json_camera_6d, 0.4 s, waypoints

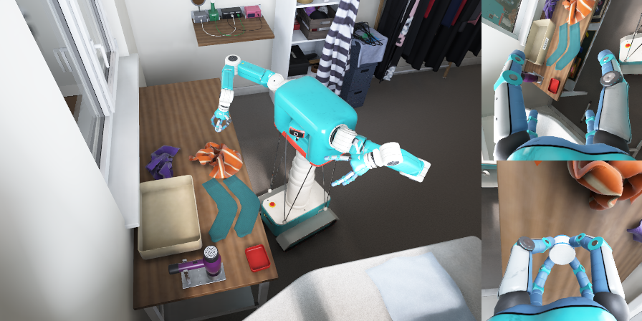R -129 -198 1923, -24 73 64, -94 -35 5, 33, tips 0 -23 123, 23 0 122, 0 24 122, -23 0 122. L 378 41 1294, -74 30 60, 29 -66 69, 126, tips 0 73 123, 73 0 123, 0 -73 123, -73 0 123. Base. Camera 1382, 0 -67 -74
{"right": {"position": [-0.129, -0.198, 1.923], "rotation": [-0.259, 0.591, -0.764, -0.936, -0.349, 0.047], "gripper": 0.033, "thumb": [0.000, -0.023, 0.123], "index": [0.023, 0.000, 0.122], "middle": [0.000, 0.024, 0.122], "ring": [-0.023, 0.000, 0.122]}, "left": {"position": [0.378, 0.041, 1.294], "rotation": [-0.602, -0.688, -0.405, 0.294, -0.662, 0.689], "gripper": 0.126, "thumb": [0.000, 0.073, 0.123], "index": [0.073, 0.000, 0.123], "middle": [0.000, -0.073, 0.123], "ring": [-0.073, 0.000, 0.123]}, "base": [0.000, 0.000, 0.000]}

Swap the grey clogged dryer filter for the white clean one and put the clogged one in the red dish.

{"right": {"position": [-0.142, -0.265, 1.830], "rotation": [-0.247, 0.536, -0.807, -0.909, -0.418, 0.001], "gripper": 0.018, "thumb": [0.000, -0.010, 0.117], "index": [0.006, 0.000, 0.115], "middle": [0.000, 0.006, 0.115], "ring": [-0.006, 0.000, 0.115]}, "left": {"position": [0.377, -0.026, 1.221], "rotation": [-0.602, -0.689, -0.405, 0.294, -0.662, 0.689], "gripper": 0.126, "thumb": [0.000, 0.073, 0.123], "index": [0.073, 0.000, 0.123], "middle": [0.000, -0.073, 0.123], "ring": [-0.073, 0.000, 0.123]}, "base": [0.000, 0.000, 0.000]}
